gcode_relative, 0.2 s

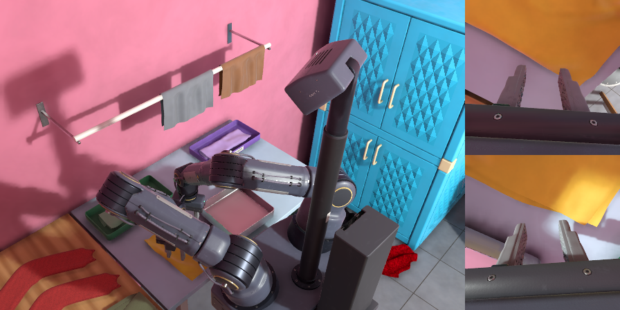R 480 27 64, 0 0 -100, 84 55 0, 38. L 388 163 63, 0 0 -100, -83 -55 0, 39. Base. Camera -445 721 1351, 54 -53 -65, -69 -72 2

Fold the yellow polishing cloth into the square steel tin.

T1 G91 G1 X-10.4 Y1.6 Z-0.6 A0.0 B0.0 C-6.8 S38.5
T2 G91 G1 X10.3 Y4.1 Z-0.7 A0.1 B-0.1 C-7.0 S39.0
